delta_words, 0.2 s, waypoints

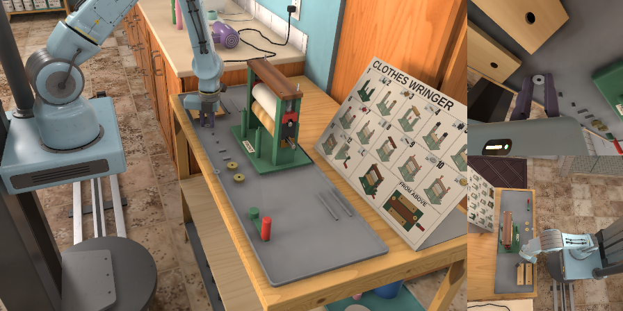R -70 627 1047, 0 100 0, 98 0 -19, 19. Base. Camera 644, 0 58 81, 100 -1 0

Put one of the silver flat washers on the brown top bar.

R left 1 down 1 tipaway 0 close 7 B500500500
